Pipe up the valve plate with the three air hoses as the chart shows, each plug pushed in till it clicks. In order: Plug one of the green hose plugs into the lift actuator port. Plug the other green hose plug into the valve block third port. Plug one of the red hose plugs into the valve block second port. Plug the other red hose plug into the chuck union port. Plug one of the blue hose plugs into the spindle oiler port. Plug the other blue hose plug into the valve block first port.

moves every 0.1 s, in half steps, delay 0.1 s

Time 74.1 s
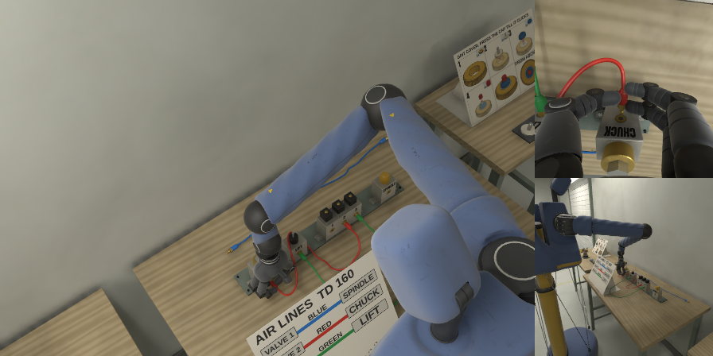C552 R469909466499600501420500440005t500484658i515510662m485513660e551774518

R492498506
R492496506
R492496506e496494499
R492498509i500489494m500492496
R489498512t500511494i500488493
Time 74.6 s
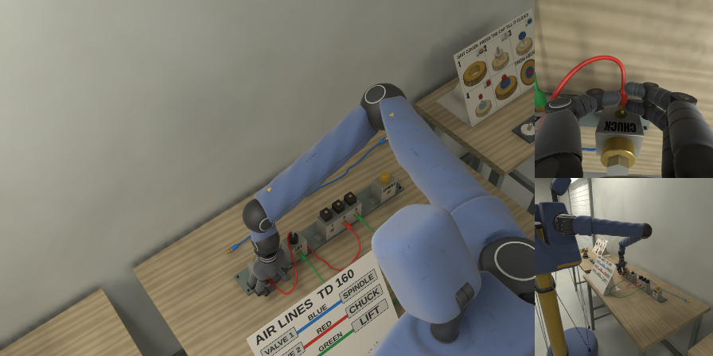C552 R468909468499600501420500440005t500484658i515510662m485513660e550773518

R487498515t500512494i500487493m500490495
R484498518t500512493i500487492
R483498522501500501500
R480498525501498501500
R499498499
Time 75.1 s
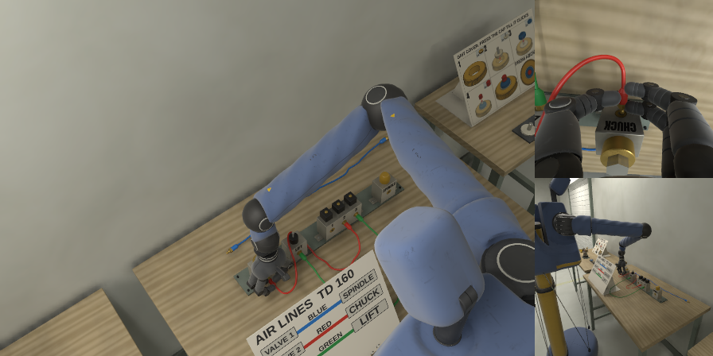C552 R468910468499600501421500439005t500484658i515510662m485513660e550773518

hold
hold
hold
hold
hold
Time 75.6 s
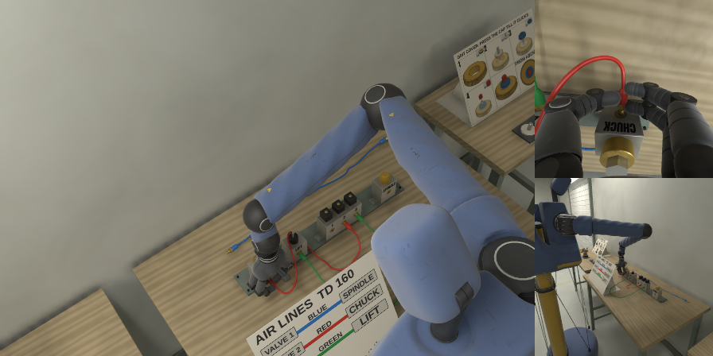C552 R468910468498600502421500439005t500484658i515510662m485513660e550774518

R500496497500498500500
R503496494
R507498490
R508498485t500509495i500489494m500493496
R508498485
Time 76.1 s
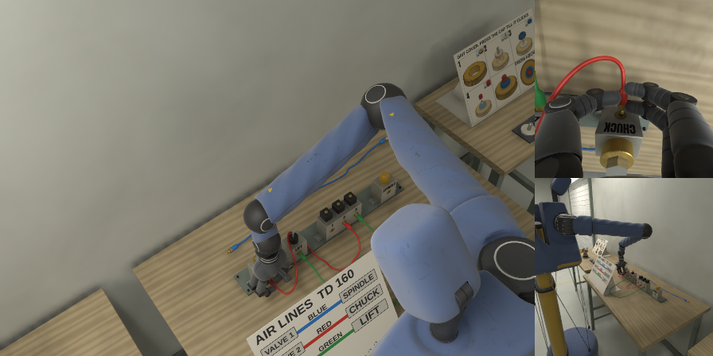C552 R469910467498600502422500438005t500484659i515510662m485513660e551774518

R508496488
R505498491
R501498496
hold
hold
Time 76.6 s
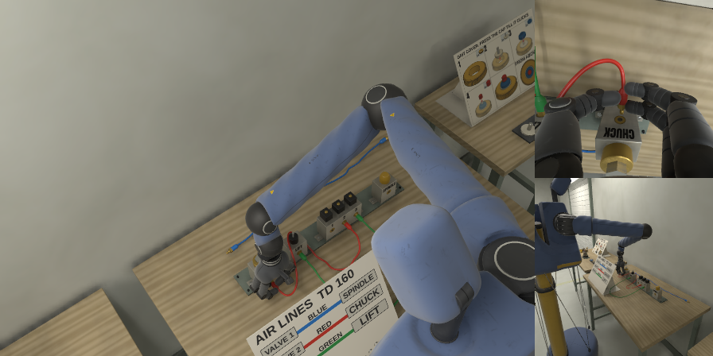C552 R470910465498600502422500438005t500484659i515510662m485513660e551774518

hold
R497496500
R493496505501502499500
R492496506
R493498507500502500500
R495498506
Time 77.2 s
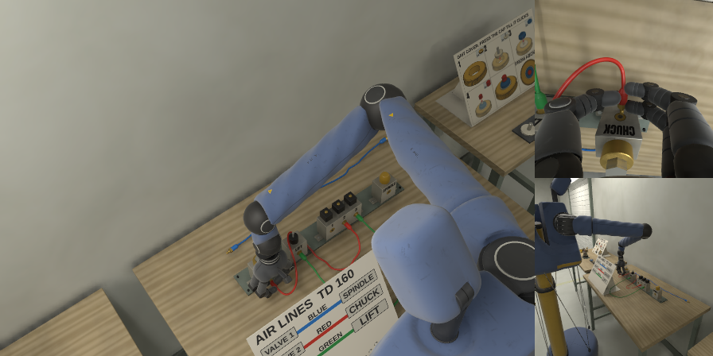C552 R469909467499600502421500439005t500484659i515510662m485513660e550774518

R493498507
R492496506
R492496506
R489498509t500511494i500488493m500492496e497492500
R489498509t500512493i500487492m500491495e497492500
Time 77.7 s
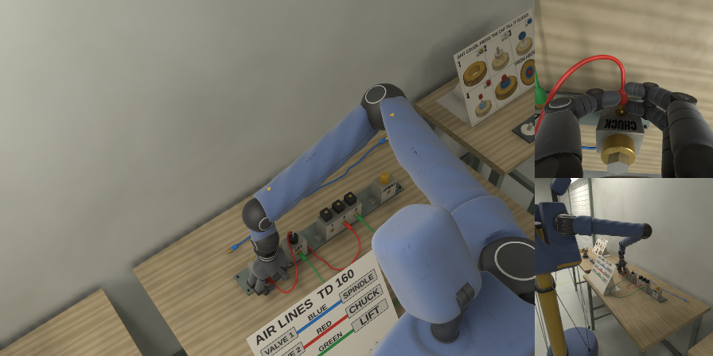C552 R468909469499600502421500439005t500484659i515510662m485512660e550773518

R489498509t500513493i500486492m500490495
R489498509
R486498512501498501500
R485498513501496501500
R485498513500492500500
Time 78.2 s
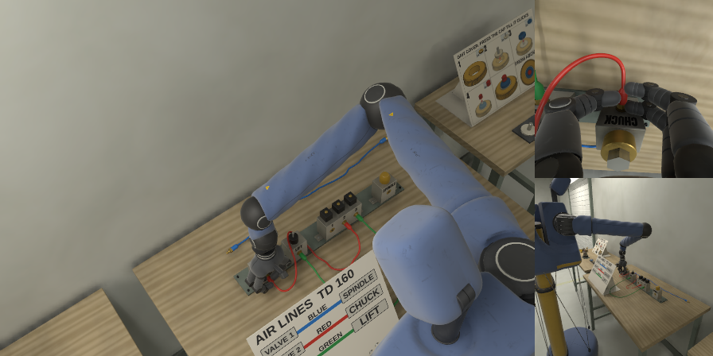C552 R467909470499600502421500438005t500484659i515510662m485512660e550773518

R484498515500492500500
R482498516500494500500
hold
R499498499
hold
